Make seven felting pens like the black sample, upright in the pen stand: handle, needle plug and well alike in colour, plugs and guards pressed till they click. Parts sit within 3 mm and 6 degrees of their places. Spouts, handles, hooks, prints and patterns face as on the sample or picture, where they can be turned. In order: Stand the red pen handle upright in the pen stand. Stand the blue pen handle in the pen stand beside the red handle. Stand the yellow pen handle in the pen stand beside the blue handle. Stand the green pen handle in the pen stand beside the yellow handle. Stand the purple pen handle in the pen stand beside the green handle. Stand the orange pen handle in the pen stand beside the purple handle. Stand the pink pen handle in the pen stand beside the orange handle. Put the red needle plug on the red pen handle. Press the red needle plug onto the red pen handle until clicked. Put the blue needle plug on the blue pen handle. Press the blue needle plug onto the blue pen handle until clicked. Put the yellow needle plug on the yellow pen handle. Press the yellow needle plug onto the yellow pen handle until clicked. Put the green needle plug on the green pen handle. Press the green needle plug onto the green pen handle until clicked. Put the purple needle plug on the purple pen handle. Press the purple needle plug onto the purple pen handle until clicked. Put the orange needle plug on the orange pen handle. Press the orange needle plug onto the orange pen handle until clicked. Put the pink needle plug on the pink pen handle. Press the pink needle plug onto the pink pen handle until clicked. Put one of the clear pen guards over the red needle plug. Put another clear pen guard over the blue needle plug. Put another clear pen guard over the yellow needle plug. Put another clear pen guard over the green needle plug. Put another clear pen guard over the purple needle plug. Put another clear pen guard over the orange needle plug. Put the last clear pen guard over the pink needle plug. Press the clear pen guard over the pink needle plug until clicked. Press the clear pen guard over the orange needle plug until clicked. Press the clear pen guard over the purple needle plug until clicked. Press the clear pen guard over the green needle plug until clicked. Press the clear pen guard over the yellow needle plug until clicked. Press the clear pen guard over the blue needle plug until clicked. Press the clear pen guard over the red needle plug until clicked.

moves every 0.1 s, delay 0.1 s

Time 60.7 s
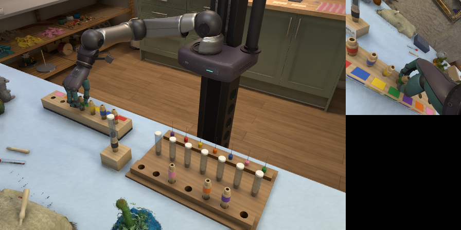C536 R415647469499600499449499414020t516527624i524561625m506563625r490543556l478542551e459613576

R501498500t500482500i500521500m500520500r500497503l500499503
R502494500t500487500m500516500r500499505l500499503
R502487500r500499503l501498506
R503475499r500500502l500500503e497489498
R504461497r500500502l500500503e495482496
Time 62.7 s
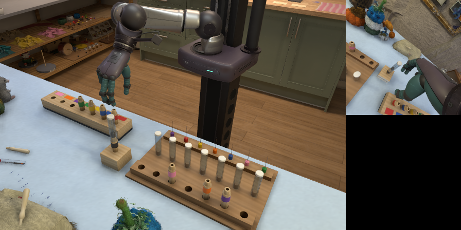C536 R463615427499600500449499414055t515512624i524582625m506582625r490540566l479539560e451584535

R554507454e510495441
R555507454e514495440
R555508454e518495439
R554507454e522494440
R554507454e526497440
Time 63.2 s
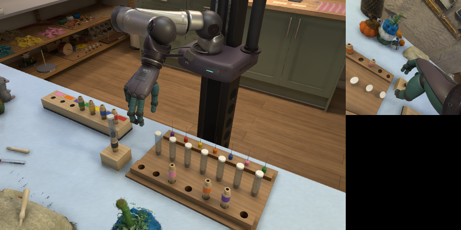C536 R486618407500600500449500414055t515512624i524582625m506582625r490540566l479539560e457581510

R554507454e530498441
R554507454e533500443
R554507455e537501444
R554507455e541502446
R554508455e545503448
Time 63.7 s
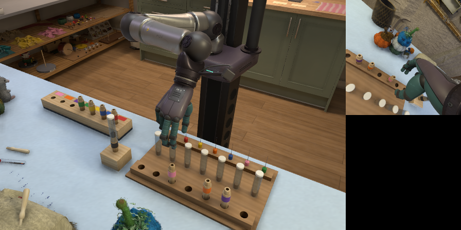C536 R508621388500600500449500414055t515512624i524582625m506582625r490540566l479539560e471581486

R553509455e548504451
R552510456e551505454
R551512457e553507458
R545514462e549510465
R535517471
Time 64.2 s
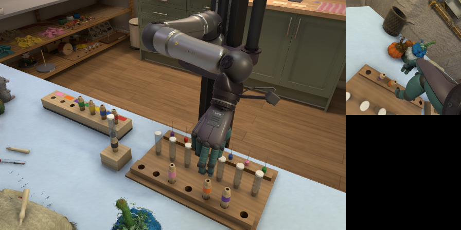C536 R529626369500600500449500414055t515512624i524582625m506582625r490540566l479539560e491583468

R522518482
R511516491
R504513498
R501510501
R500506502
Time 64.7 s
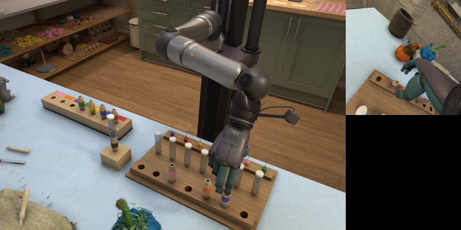C536 R535633364500600500449500414055t515512624i524582625m506582625r490540566l479539560e498586464

hold
R500500501
hold
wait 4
R499499503
R498499503
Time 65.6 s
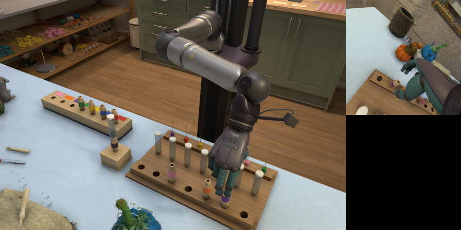C536 R535634364500600500449500414055t515512624i524582625m506582625r490540566l479539560e498586464

hold
hold
R500498502
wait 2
R500506502t500505500i500495500m500495500
R500513502
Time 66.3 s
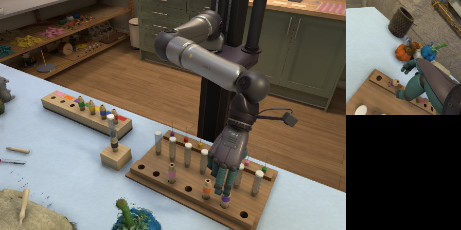C536 R535634364500600500449500414054t515513624i524581625m506581625r490540566l479539560e497586464

R500522501t500505500i500495500m500495500e500515499
R501527501t500504500i500495500m500495500
R501528501t500504500i500495500m500495500
R501525502i500495500m500495500
R500519502t499504500i500495500m500495500
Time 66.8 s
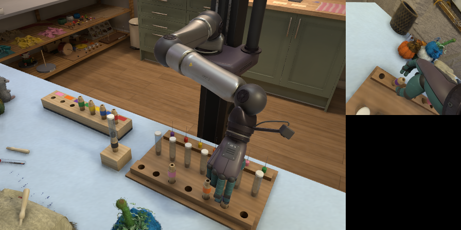C536 R535644364500600500449500414038t516519624i524572625m506572625r490540566l479539560e497592464

R500513502t499504500i500496500m500495500
R500507501t500504500i500496500m500495500
Rt500504500i500496500m500495500
Rt500504500i500496500m500495500
Rt500504500i500496500m500495500
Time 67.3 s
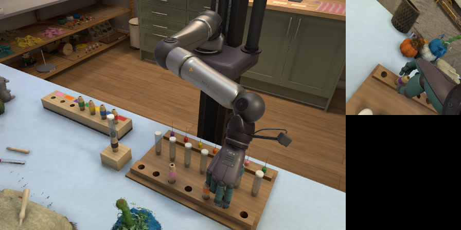C536 R535648364500600500449500414027t515524624i524566625m506565625r490540566l479539560e497593464

R499499502t500504500i500495500m500495500
R499498502t500504500i500495500m500495500
R500495502t500505500i500495500m500495500
R500490502t500499500i500495500m500500499
R500482502t500499500i500495500e502496498
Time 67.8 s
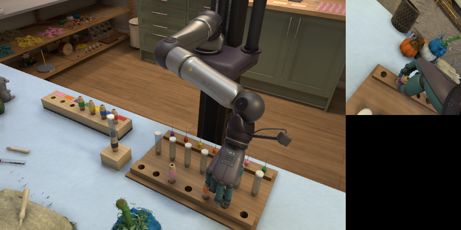C536 R535647364500600500449500414017t515528625i524559626m506560626r490540566l479539560e497593464

R500474501t500503499i500498500m500498499
R499465502t501511498i499499499m500494499r500500499l500500499
R497457504t501516496i499497498m500492498r500500497l500500497
R489449511t501515496i499496498m499492497l501500497e491476508
R479446519i499495498r500500497e481475515
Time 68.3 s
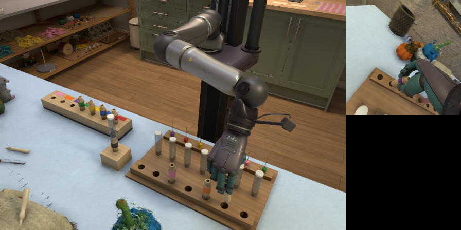C536 R534633365500600500449500414014t516530624i524558625m507560626r490540564l479539557e496586465

R466451530m499491496r500500497l501501497e467478525
R457460539i499495498r500500497e458482532
R450472545t500514496m500490495r500500497l500500498e452488539
R447481547t500516495i499494498m500489495r500500497l500500498e451494544
R446488548t501518495l500500498e453498547
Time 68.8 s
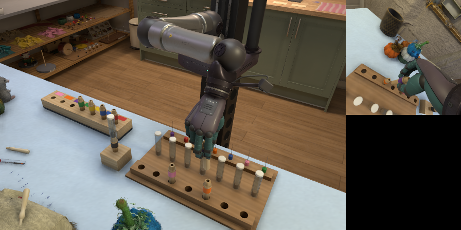C536 R517618380500600499449499414014t516530624i524557625m507560626r490540560l479540554e479579478

R445493549r500501498l500501498e455500551
R445496550l500501498e458502554
R444498550r500501499e462502556
R445499550e466505557
R445499549t500517495m499488495r499501499l500501499e469507560
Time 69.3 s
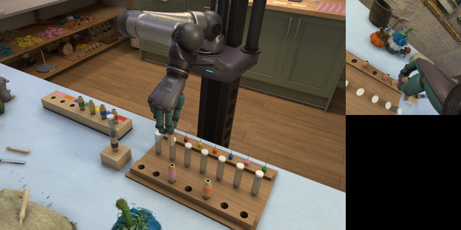C536 R494616399500600499449499414014t516530624i524557625m507560626r491541557l479541551e461580501

R445499549e473509561
R444499549e477510562
R444499549r500502499e482510560
R445499549e486509560
R445499550e490510559
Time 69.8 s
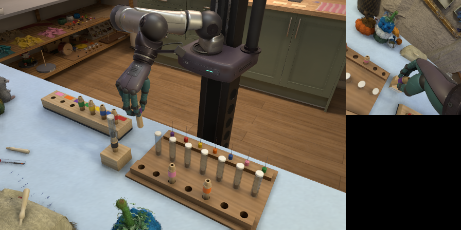C536 R471616419500600499449499414014t516530624i524557625m507560626r490543556l478542551e452583526

R445499550e493513559
R445499549e497513556
R445499549e500513553
R445500549e502515550
R445499549e505513548
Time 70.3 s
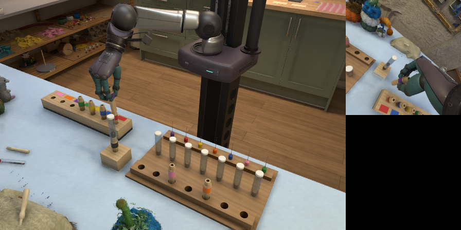C536 R448616439500600500449500414014t516530624i524557625m507560626r490543556l478542551e450589549

R446499549e506513544
R445500549
R445499548e507512538
R446504548m499487494e509514533
R446508548e509516529
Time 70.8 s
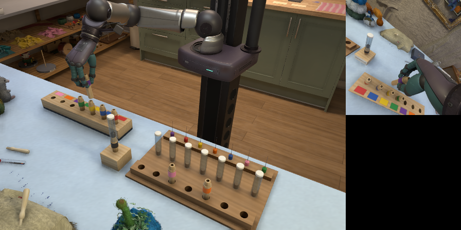C536 R424616459500600499449499414014t516530624i524557625m507560626r490543556l478542551e453594566

R447513547500500501500e509516526
R452523543e509522522
R459533537
R472537526
R483537516
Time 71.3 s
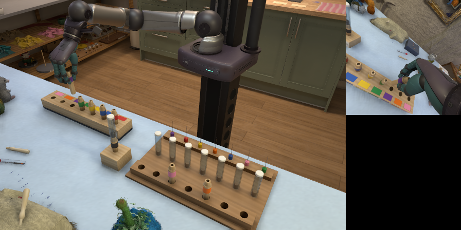C536 R405626475499600499449499414014t516530625i524557625m507560626r490543556l478542551e457602575

R493530507e504520504
R498522503e503515503
R501514501
R502507500
R502504500i499496499m499487493
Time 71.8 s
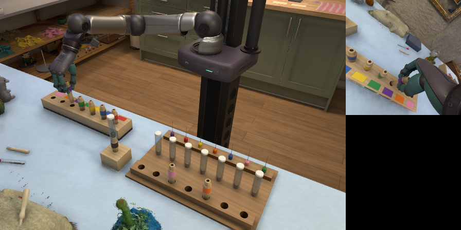C536 R403636477499600499449499414014t516530625i524557625m507560626r490543556l478542551e458608576

hold
hold
hold
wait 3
R503499499
hold
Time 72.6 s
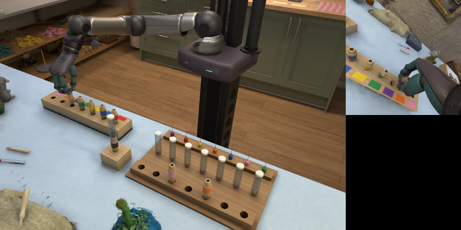C536 R403636477499600499449499414014t516530625i524557625m507560625r490543556l478542551e458608576

hold
hold
hold
R502502498502500502500
R502504496504500504500
R502506496504500504500
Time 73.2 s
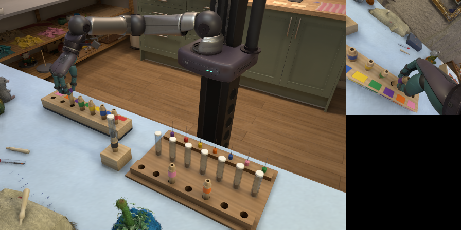C536 R403637476497600501449500414014t516530625i524557625m507560625r490543556l478542551e458607576

R502505497
R501505500
R501505500
R501505501
R501504500
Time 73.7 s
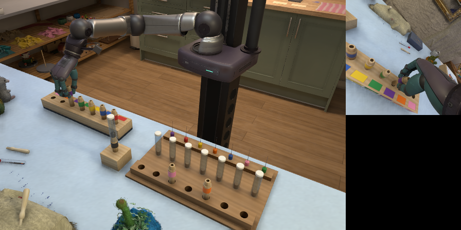C536 R403640476495600503449500414014t516530625i524557625m507560625r490543556l478542551e458607576

R502503500
R502501500
hold
hold
R501505500t499517495m498486493e501505500
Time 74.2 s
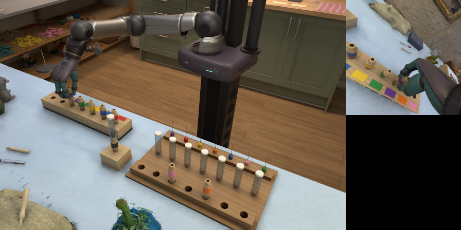C536 R403641476495600503449501414014t516530625i524557625m507560625r490543556l478542551e458608576

R501510500e501508499
R501514500e502511500
R501514500
R501511500
R501509500
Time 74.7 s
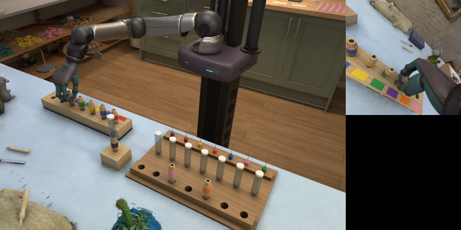C536 R403646476495600503449501414013t516530625i524557625m505559625r490543556l478542551e458611576

hold
hold
hold
R501501501t499509498i500498500m500493497
R501500501t500501500i500501500m500499500
Rt500498500i500502500m500502500
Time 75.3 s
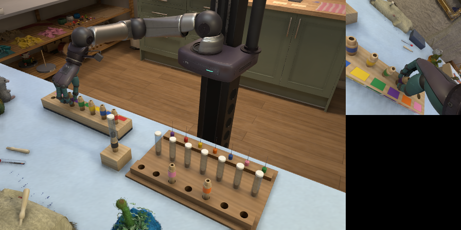C536 R403647476495600503449500414014t515529625i524557625m505559625r490543556l478542551e458611576

Rt500496500i500505500m500504500
Rt500491500i501514500m500511500r500499502l500499501
R502497500t500481499i500523500m500522499r500497503l501498505
R502490500t500486499m501518500r500499505l500499504
R503481499t500492499m501510500r500499503l501498504
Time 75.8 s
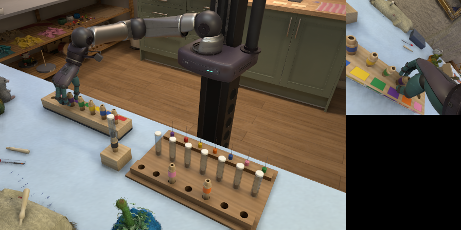C536 R403647476495600503449501414037t516519625i525571625m505572625r490542558l478541552e458611576

R505467497t500499500r500500502l500499504e496484497
R509454494r500500502l501499504e494479493
R516444487r500500502e492471489
R524442480r500500502e491467485
R533446471r500500502l500500501e491467482
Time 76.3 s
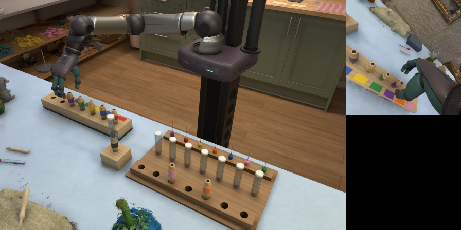C536 R405633474495600503449500414056t515511624i524582625m506582625r490541562l479539559e457604574

R541454465r500500502e491470477
R548465460500500499500r500500502e491474473
R552475457e491479469
R554484454r500499501e492480467
R555491453e493483465
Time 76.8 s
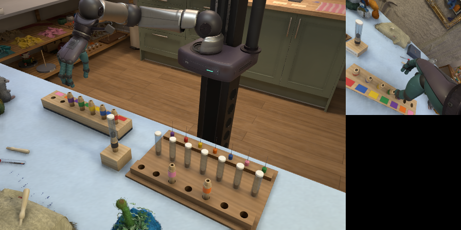C536 R422616460496600503449501414055t515511624i524582625m506582625r490541565l478539559e453592565

R555496453e494485462
R555497453499500499500e495487457
R556498453e496488454
R556499453e498488450
R556500453e500490448
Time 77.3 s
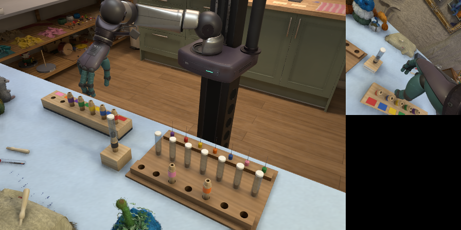C536 R444613440497600503449501414055t515511624i524582625m506582625r490540566l479539559e451586549

R556500453499500499500e503490446
R555499453e506490445
R555499453499500499500e510490442
R555499453e513491442
R555499453e517492441
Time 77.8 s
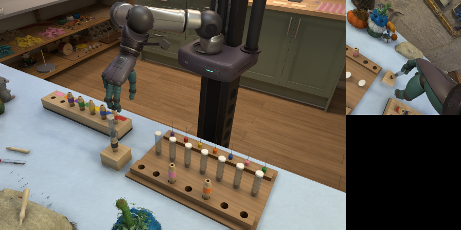C536 R469613418498600502449501414055t515511624i524582625m506582625r490540566l479539559e453581522

R556499454499500499500e520493442
R555499454e524494442
R555498454e528494443
R555499454e532495444
R555500454499500500500e536498444
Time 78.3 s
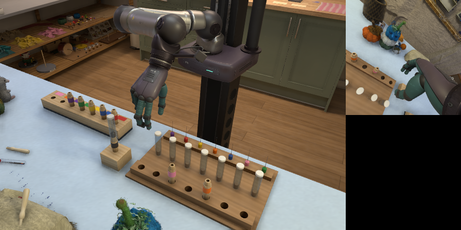C536 R491613399499600502449501414055t515511624i524582625m506582625r490540566l479539559e464578498

R555503454e539499447
R554508454499500499500e542501449
R553514455e543506453
R548524460e541512458
R541533466e536519465
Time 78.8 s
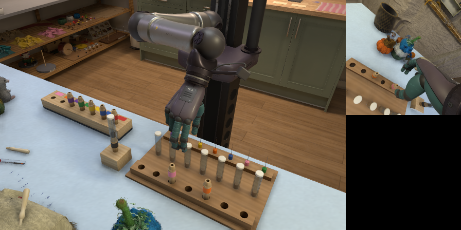C536 R514617379500600501449501414055t515511624i524582625m506582625r490540566l479539559e481579477

R529537477499500500500
R517536487
R507528495
R502521499
R501513501
